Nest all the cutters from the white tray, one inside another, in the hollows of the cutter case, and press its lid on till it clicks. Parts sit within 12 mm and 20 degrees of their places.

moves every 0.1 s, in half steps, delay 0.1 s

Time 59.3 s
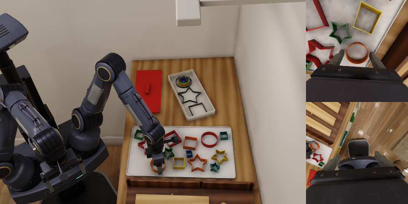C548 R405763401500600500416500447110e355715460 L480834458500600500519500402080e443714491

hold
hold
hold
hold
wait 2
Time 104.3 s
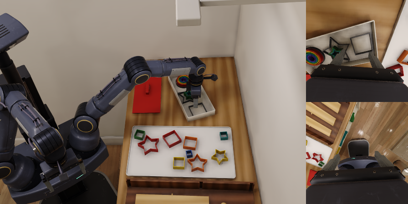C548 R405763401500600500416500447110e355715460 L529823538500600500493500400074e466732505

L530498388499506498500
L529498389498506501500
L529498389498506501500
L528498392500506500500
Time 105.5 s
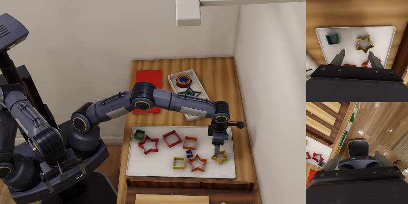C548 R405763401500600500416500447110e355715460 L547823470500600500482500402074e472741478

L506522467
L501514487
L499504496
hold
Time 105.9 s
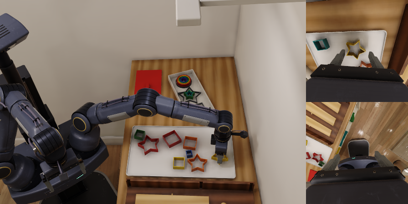C548 R405763401500600500416500447110e355715460 L549827463500600500480500402074e474746474

hold
L497514502
L497528502
L498532501
L498522501
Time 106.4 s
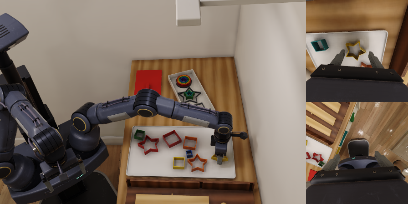C548 R405763401500600500416500447110e355715460 L549831463500600500480500402074e475748474

L497512499
hold
hold
L497496502500500500486
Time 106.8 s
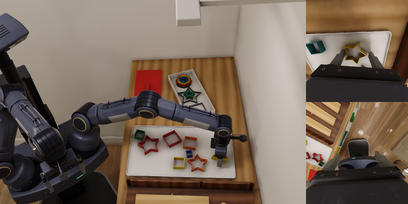C548 R405763401500600500416500447110e355715460 L549834463500600500480500402074e476749474

hold
hold
hold
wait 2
L497468499500500500494
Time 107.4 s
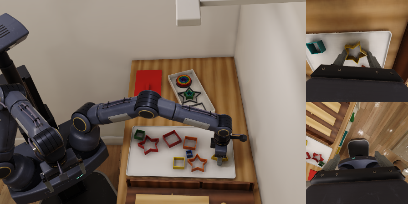C548 R405763401500600500416500447110e355715460 L549834464500600500480500402064e476749474

L496440505500498500500
L490428528500492500500
L482442558500484500500e480460521
L475462587500478500500e479458529
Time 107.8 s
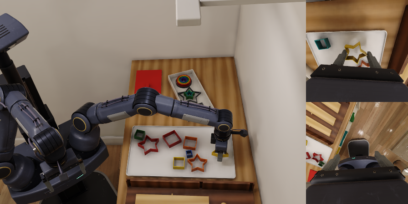C548 R405763401500600500416500447110e355715460 L549825465500600500482500402064e474745475

L470484598500476500500
L468496609500476500500
L467498612500474500500
L466498610500474500500
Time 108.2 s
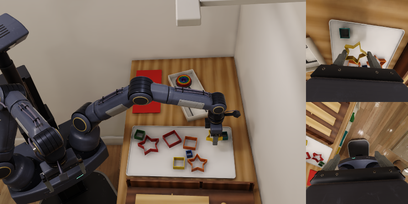C548 R405763401500600500416500447110e355715460 L543820487500600500501500400063e468735485

L466498610501474502500
L468496609500476500500
L468496606500476500500
L466498610500474500500
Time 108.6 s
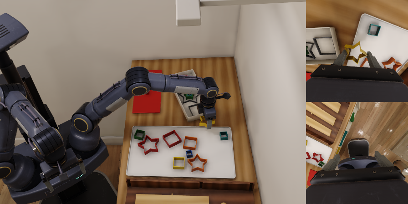C548 R405763401500600500416500447110e355715460 L538820507500600500517500401063e467732491

L468498609502474499500
L468498609502474499500
L468496609500474500500
L466498607500476500500
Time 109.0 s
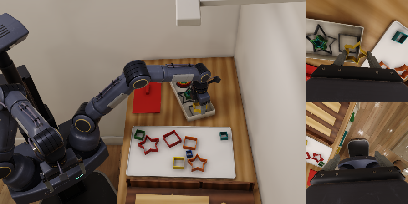C548 R405763401500600500416500447110e355715460 L531820532500600500537500407063e466732501

L468500606500476500500
L469502601500476500500
L472508591500478500500
L479514562502486499500
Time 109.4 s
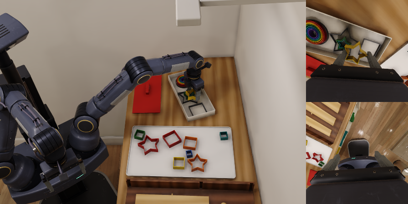C548 R405763401500600500416500447110e355715460 L526821551500600499551499414063e467734507

L486518536
L495512513
L498504504500498500500
hold
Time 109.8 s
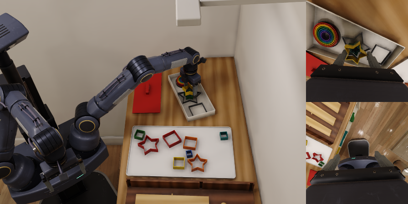C548 R405763401500600500416500447110e355715460 L523824560500600500556500417063e468737511

hold
L497506499
L496512501
L496518501
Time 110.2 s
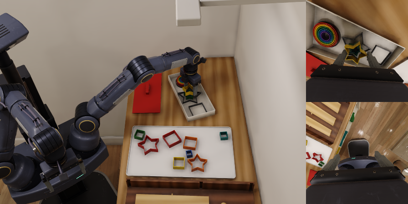C548 R405763401500600500416500447110e355715460 L523825560500600500557500418063e469738511

L497518499
L497518499
L497516499
L497520499
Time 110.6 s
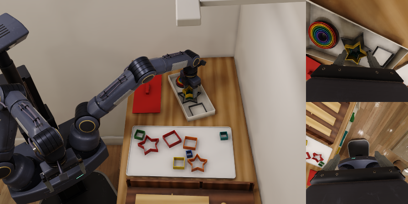C548 R405763401500600500416500447110e355715460 L523829560500600500557500418063e470739512

L499522498
L500518500
hold
hold
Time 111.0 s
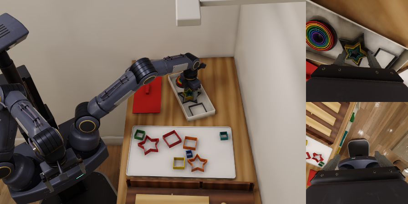C548 R405763401500600500416500447110e355715460 L523833560500600500557500418063e471741512

L497496499
L497496499500500500510
L497498499500500500508
hold
hold
